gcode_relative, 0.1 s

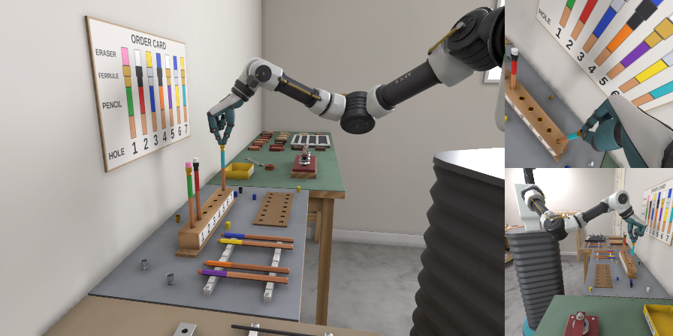R 507 -532 1086, 1 -1 -100, 99 -13 1, 0, tips 15 41 124, 18 51 125, 6 45 64, -10 42 57, -22 41 52. Base. Camera 612 414 1254, -20 -95 -26, -98 21 -1

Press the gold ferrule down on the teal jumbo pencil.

G91 G1 X1.3 Y4.5 Z4.3 A0.0 B-0.3 C1.5 S0.0
